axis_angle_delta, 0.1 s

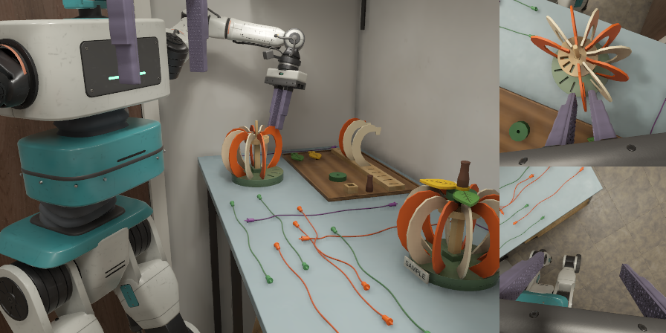R 397 -191 404, 0 0 -100, 0 -100 0, 128. L 183 580 154, -11 -29 -95, -94 33 1, 20. Base. Camera 770 -661 459, -46 84 -30, 88 47 -2

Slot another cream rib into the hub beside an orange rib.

right position: 0.0 0.0 0.0
left position: 1.1 1.2 1.7; rotation: 0.26 0.19 0.95 8.3
base: 0.0 0.0 0.0
